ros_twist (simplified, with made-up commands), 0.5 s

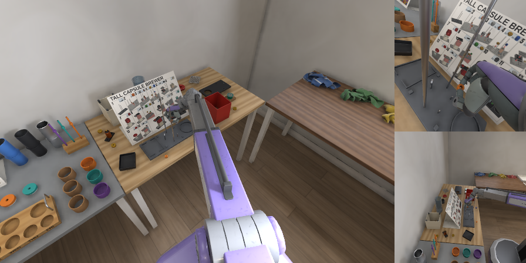R 746 -169 100, -11 23 -97, 90 44 0, 0, tips 17 35 104, 19 60 104, 7 33 70, -8 29 64, -17 31 57. Base. Camera 22 127 894, 55 -36 -75, -55 -84 0

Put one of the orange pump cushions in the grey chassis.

twist: {linear: {x: 0.001, y: -0.001, z: -0.097}, angular: {x: 0.00, y: 0.00, z: 0.00}}
gripper: {position: 0.000}
thumb: {thumb_x: 0.001, thumb_y: -0.004, thumb_z: 0.002}
index: {index_x: -0.001, index_y: 0.005, index_z: 0.003}
middle: {middle_x: 0.000, middle_y: 0.000, middle_z: 0.000}
ring: {ring_x: 0.000, ring_y: 0.000, ring_z: 0.000}
little: {little_x: 0.000, little_y: 0.000, little_z: 0.000}
cmd_vel: {linear: {x: 0.000, y: 0.000}, angular: {z: 0.000}}
